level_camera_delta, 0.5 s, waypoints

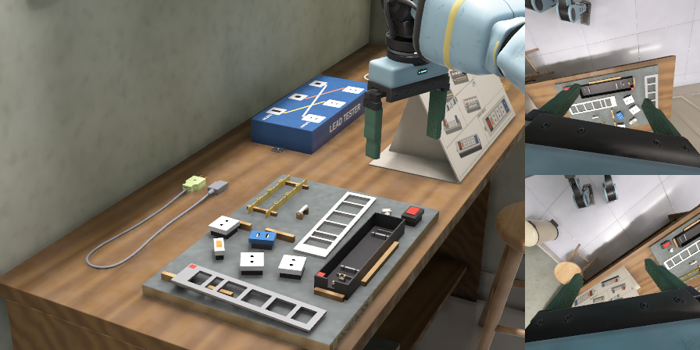R 495 409 1415, 0 100 0, -81 0 -59, 110. L 199 471 1125, 0 100 0, -80 0 -59, 110. Base. Camera 733, 0 42 91, 100 0 0

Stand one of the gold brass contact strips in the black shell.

B528500484
